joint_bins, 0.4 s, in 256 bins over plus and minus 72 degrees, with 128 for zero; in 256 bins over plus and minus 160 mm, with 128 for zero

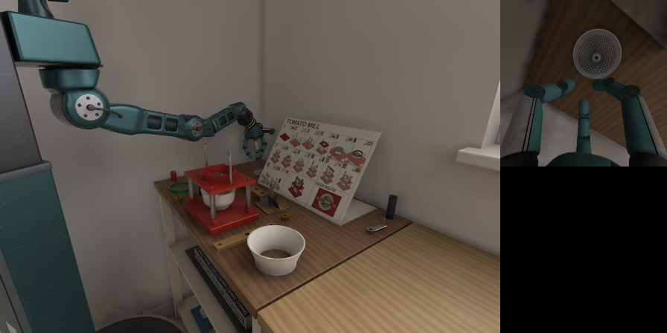R joints 11 67 38 -13 -59 -163, 750 -157 75, 12 -6 -99, -89 43 -14, 34, tips 0 -25 152, 22 13 153, -22 12 153. Torso joints 507. Base. Camera -310 -681 420, 84 44 -32, 46 -89 -1

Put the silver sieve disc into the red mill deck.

128 128 128 128 128 128 58 128 128 128 128 128 128 128 128 128 114 128 128 128
